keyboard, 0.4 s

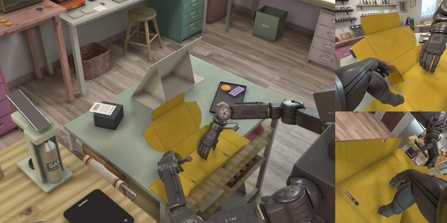R 205 1211 1215, -3 100 5, -61 2 -79, 60, tips 13 3 105, 18 76 106, 3 76 105, -10 76 102, -23 78 91. L 57 1155 1095, 41 86 32, 42 13 -90, 60, tips 13 -3 104, 18 -76 105, 3 -76 105, -10 -76 102, -23 -76 91. Base. Camera 2027, 1 62 78, 100 -1 0

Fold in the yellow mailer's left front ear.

R> x3 L> d13 r28 s32 k3 e4 j4 index 0 1 0
